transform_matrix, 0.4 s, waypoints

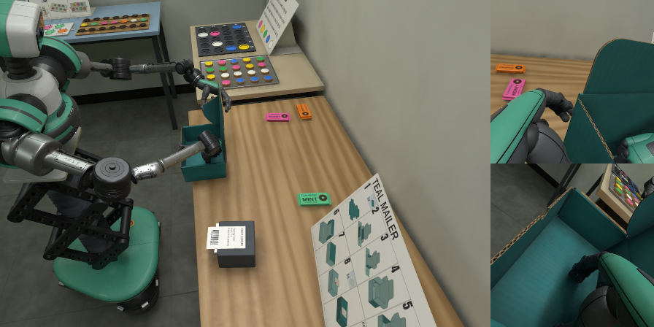R 555 -48 817, 1 0 -100, 4 100 1, 69, tips 15 5 125, 23 89 125, 6 89 126, -10 40 66, -21 39 60. L 613 100 958, 1 -76 -65, -100 -1 0, 72, tips 17 3 123, 23 -84 125, 6 -84 125, -10 -40 64, -21 -38 57. Base. Camera 573 -974 1706, 10 71 -70, 99 -16 -3
right matrix: -0.999 0.036 0.011 0.555 0.036 0.999 0.005 -0.048 -0.010 0.005 -1.000 0.817; gripper: 0.069; thumb: 0.015 0.005 0.125; index: 0.023 0.089 0.125; middle: 0.006 0.089 0.126; ring: -0.010 0.040 0.066; little: -0.021 0.039 0.060
left matrix: 0.002 -1.000 0.006 0.613 -0.653 -0.006 -0.758 0.100 0.758 -0.003 -0.653 0.958; gripper: 0.072; thumb: 0.017 0.003 0.123; index: 0.023 -0.084 0.125; middle: 0.006 -0.084 0.125; ring: -0.010 -0.040 0.064; little: -0.021 -0.038 0.057
base: 0.000 0.000 0.000

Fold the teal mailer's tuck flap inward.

right matrix: -0.999 0.036 -0.002 0.553 0.036 0.999 -0.011 -0.049 0.002 -0.011 -1.000 0.805; gripper: 0.076; thumb: 0.015 0.004 0.125; index: 0.023 0.088 0.125; middle: 0.008 0.100 0.127
left matrix: 0.003 -1.000 -0.001 0.618 -0.652 -0.002 -0.758 0.136 0.758 0.003 -0.652 0.957; gripper: 0.063; thumb: 0.015 -0.007 0.125; index: 0.023 -0.085 0.125; middle: 0.006 -0.085 0.125; ring: -0.009 -0.040 0.066; little: -0.021 -0.038 0.058
